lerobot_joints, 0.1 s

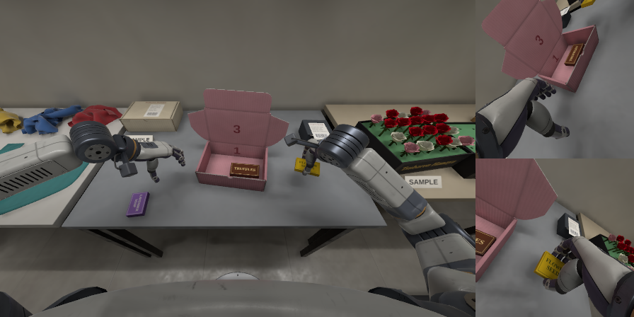R joints 35 45 -33 133 30 -108 63, 472 -234 124, 1 0 -100, 96 -29 0, 49, tips 15 14 125, 21 78 125, 4 78 125, -13 77 122, -28 90 109. L joints 67 76 -73 128 77 -53 9, 448 229 122, 1 0 -100, -72 69 -1, 80, tips 15 1 125, 21 -94 126, 4 -95 125, -13 -95 121, -28 -95 107. Torso joints 635. Base. Head 0 50. Camera 127 0 563, 65 0 -76, 0 -100 0
{"right_j1.pos": 34.6, "right_j2.pos": 45.2, "right_j3.pos": -33.1, "right_j4.pos": 133.2, "right_j5.pos": 29.6, "right_j6.pos": -108.2, "right_j7.pos": 63.4, "right_grip.pos": 51, "right_thumb_x.pos": 15.1, "right_thumb_y.pos": 13.8, "right_thumb_z.pos": 124.5, "right_index_x.pos": 21.2, "right_index_y.pos": 77.6, "right_index_z.pos": 125.3, "right_middle_x.pos": 4.0, "right_middle_y.pos": 77.9, "right_middle_z.pos": 125.2, "right_ring_x.pos": -12.8, "right_ring_y.pos": 77.1, "right_ring_z.pos": 121.8, "right_little_x.pos": -27.6, "right_little_y.pos": 90.3, "right_little_z.pos": 108.8, "left_j1.pos": 67.1, "left_j2.pos": 75.7, "left_j3.pos": -72.6, "left_j4.pos": 127.7, "left_j5.pos": 77.1, "left_j6.pos": -52.6, "left_j7.pos": 9.0, "left_grip.pos": 84, "left_thumb_x.pos": 15.3, "left_thumb_y.pos": 0.8, "left_thumb_z.pos": 124.5, "left_index_x.pos": 21.3, "left_index_y.pos": -94.2, "left_index_z.pos": 125.6, "left_middle_x.pos": 4.0, "left_middle_y.pos": -94.7, "left_middle_z.pos": 125.1, "left_ring_x.pos": -12.9, "left_ring_y.pos": -95.0, "left_ring_z.pos": 121.2, "left_little_x.pos": -28.0, "left_little_y.pos": -95.4, "left_little_z.pos": 106.8, "t1.pos": 635.3, "forward.pos": 0.0, "left.pos": 0.0, "turn_left.pos": 0.0, "pan.pos": 0.0, "tilt.pos": 49.8}

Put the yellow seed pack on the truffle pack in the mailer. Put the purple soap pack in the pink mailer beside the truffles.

{"right_j1.pos": 37.3, "right_j2.pos": 40.7, "right_j3.pos": -36.7, "right_j4.pos": 131.6, "right_j5.pos": 27.1, "right_j6.pos": -110.2, "right_j7.pos": 63.5, "right_grip.pos": 35, "right_thumb_x.pos": 14.9, "right_thumb_y.pos": 27.4, "right_thumb_z.pos": 123.1, "right_index_x.pos": 21.0, "right_index_y.pos": 69.4, "right_index_z.pos": 124.5, "right_middle_x.pos": 4.1, "right_middle_y.pos": 74.8, "right_middle_z.pos": 124.2, "right_ring_x.pos": -12.5, "right_ring_y.pos": 74.1, "right_ring_z.pos": 121.0, "right_little_x.pos": -27.5, "right_little_y.pos": 90.5, "right_little_z.pos": 108.9, "left_j1.pos": 65.3, "left_j2.pos": 84.4, "left_j3.pos": -71.8, "left_j4.pos": 125.6, "left_j5.pos": 94.8, "left_j6.pos": -50.5, "left_j7.pos": -16.9, "left_grip.pos": 84, "left_thumb_x.pos": 15.3, "left_thumb_y.pos": 0.7, "left_thumb_z.pos": 124.6, "left_index_x.pos": 21.2, "left_index_y.pos": -94.4, "left_index_z.pos": 125.6, "left_middle_x.pos": 4.0, "left_middle_y.pos": -94.9, "left_middle_z.pos": 124.7, "left_ring_x.pos": -12.8, "left_ring_y.pos": -95.1, "left_ring_z.pos": 121.1, "left_little_x.pos": -27.9, "left_little_y.pos": -95.8, "left_little_z.pos": 107.3, "t1.pos": 635.2, "forward.pos": 0.0, "left.pos": 0.0, "turn_left.pos": 0.0, "pan.pos": -0.1, "tilt.pos": 49.8}
